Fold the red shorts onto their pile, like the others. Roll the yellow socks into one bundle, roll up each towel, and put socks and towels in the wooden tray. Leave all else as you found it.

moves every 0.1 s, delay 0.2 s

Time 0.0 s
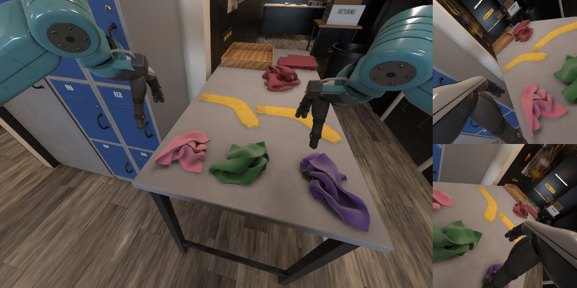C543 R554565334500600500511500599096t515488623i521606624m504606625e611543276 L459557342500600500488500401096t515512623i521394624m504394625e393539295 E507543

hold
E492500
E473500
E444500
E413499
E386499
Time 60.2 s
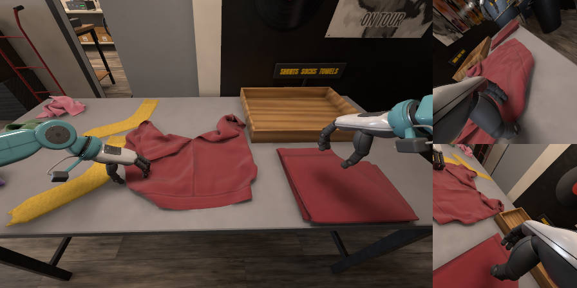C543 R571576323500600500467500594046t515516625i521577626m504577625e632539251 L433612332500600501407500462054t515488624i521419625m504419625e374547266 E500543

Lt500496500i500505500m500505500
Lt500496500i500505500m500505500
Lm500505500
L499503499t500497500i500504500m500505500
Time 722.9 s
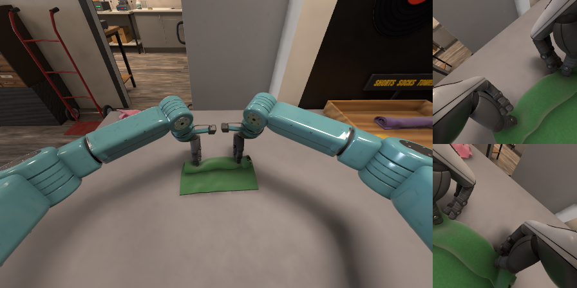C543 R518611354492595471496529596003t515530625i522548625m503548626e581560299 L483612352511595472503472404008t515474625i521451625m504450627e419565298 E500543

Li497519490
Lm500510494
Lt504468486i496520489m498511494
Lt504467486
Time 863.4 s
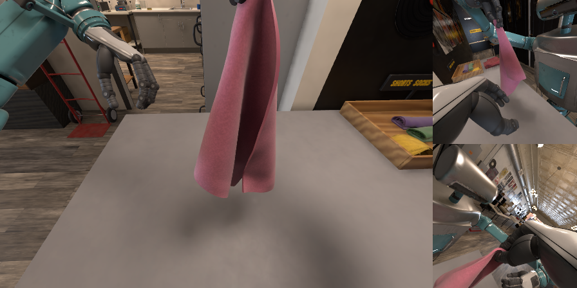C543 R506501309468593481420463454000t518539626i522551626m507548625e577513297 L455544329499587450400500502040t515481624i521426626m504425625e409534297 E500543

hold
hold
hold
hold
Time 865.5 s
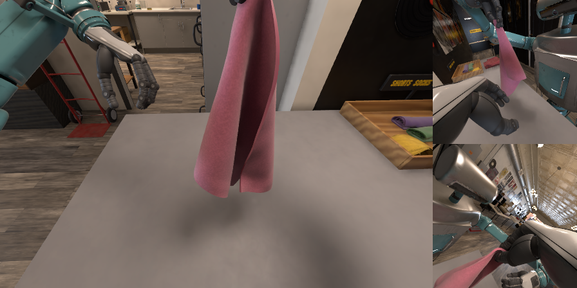C543 R506501309468593481420463454000t518539626i522551626m507548625e577513297 L455544329499587450400500502040t515481624i521426626m504425625e409534297 E500543

hold
hold
hold
hold
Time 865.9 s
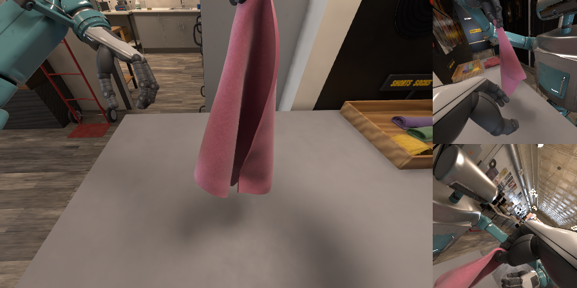C543 R506501309468593481420463454000t518539626i522551626m507548625e577513297 L455544329499587450400500502040t515481624i521426626m504425625e409534297 E500543

hold
hold
hold
hold
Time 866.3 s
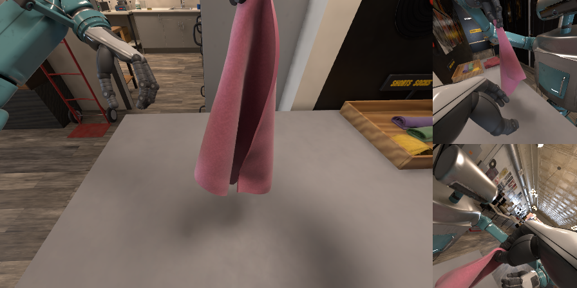C543 R506501309468593481420463454000t518539626i522551626m507548625e577513297 L455544329499587450400500502040t515481624i521426626m504425625e409534297 E500543

hold
L500500499t500499500i500501500e496497498
R500501501 L500497496503500500500t500495500i500506500m500505500
R499502502 L500494491507500500500
R499503504 L502491485511501500500t500495500i500504500m500505500
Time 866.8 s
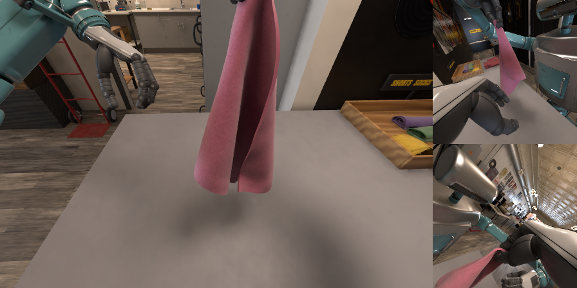C543 R506501309468593481420463454000t518539626i522551626m507548625e576513296 L455543328499587451400500502037t515479624i521428626m504426625e407532296 E500543

R498504505 L504490481513502499500i500502500m500501500
R498505506 L506490480514502499500t500492499i500505499m500502500
R498505507 L508490481515502499500t500499500i500501500m500501500
R498505507 L510490482515501499500i500499500
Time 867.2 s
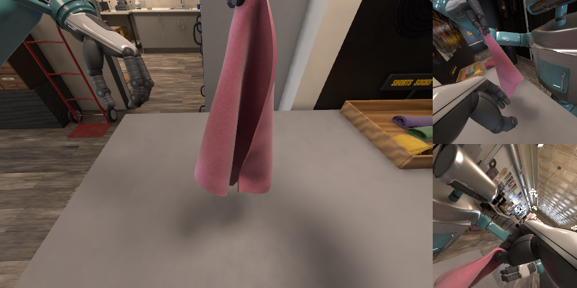C543 R505502311468593481420463454000t518539626i522551626m507548625e575513297 L457539321499595469400500504027t516474624i521433625m504431625e399532292 E500543

R498505506 L511491482514501499500i500497500
R498505506 L511492483514502498500i500498500
R498505506 L513493484514502498500t500501500
R498505506 L514494486514502499500
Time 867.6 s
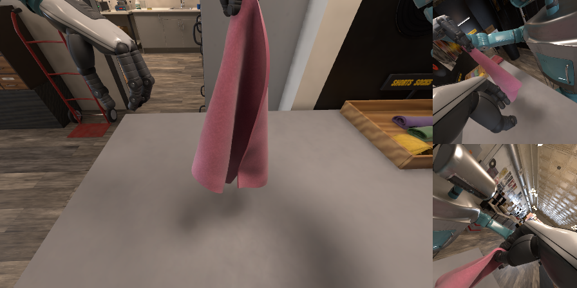C543 R505504314468593481420463454000t518539626i522551626m507548625e574514298 L461536315499599488400500506027t515474624i521432625m504432625e395531289 E500543

R499505506e500499499 L515494487515502499500
R499505505 L516495488515502498500
R498504505 L517496490515502498500
R498505506 L517498492514502498500
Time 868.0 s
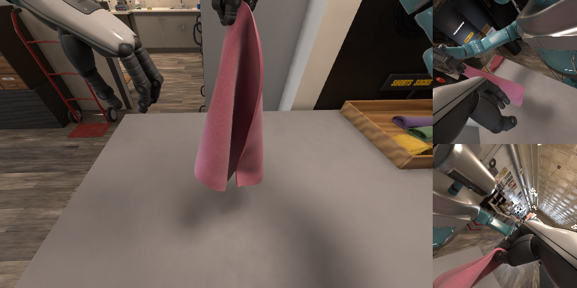C543 R504507317468593481420463454000t518539626i522551626m507548625e573515298 L468533309501599514400500509028t515474624i521432625m504432625e393529287 E500543

R498505506 L518499494514502498500
R498504505 L519500495514502498500
R498504505 L520501497515502498500e502496501
R499504505 L523502498515502498500e506494503
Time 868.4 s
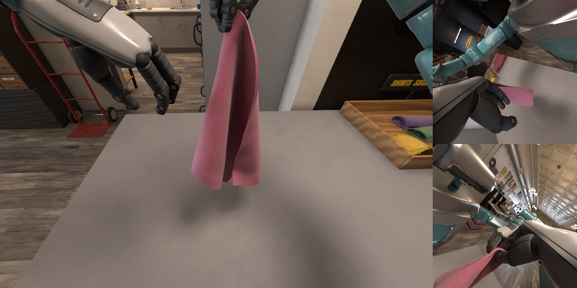C543 R503509319468593481420463454000t518539626i522551626m507548625e571516299 L476532307504594535401500512028t515475624i521432625m504432625e394528287 E500543

R499504505 L526502498514502498500
R499504505 L528502498514502498500
R498504505 L529502497514502498500
R498504504 L530503497513502497500
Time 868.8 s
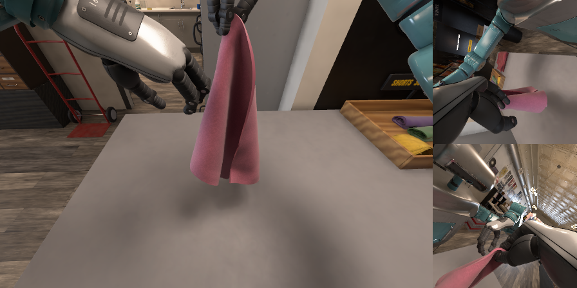C543 R502511321468593481420463454000t518539626i522551626m507548625e570516299 L487532307508584554401500515028t515475624i521432625m504432625e398525289 E500543

R499503504 L530504498512502497500
R499503504 L530504499512502498500
R499503504 L529504498511502498500
R499502503 L523503498509501498500
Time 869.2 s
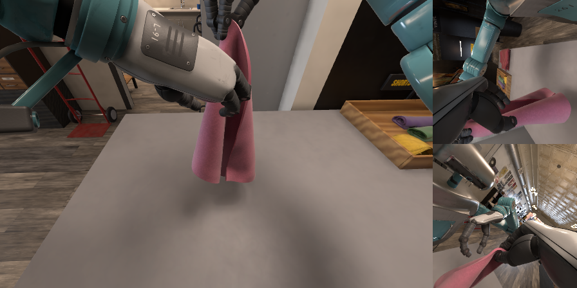C543 R502512323468593481420463454000t518539626i522551626m507548625e568516299 L500533307512572569401500517028t515475624i521432625m504432625e406523294 E500543

R499501502 L516502499506501498500
L508502499503501499500
L503501500
hold
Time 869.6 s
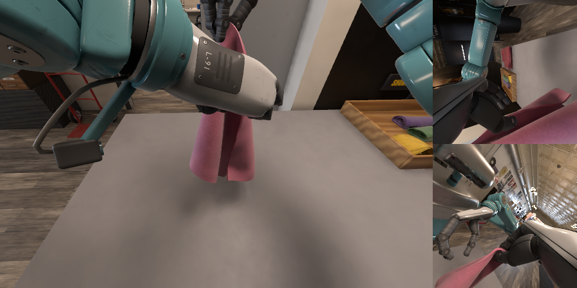C543 R501513324468593481420463454000t518539626i522551626m507548625e567517300 L508534307514565575402500519028t515475624i521432625m504432625e412522296 E500543

hold
hold
hold
hold
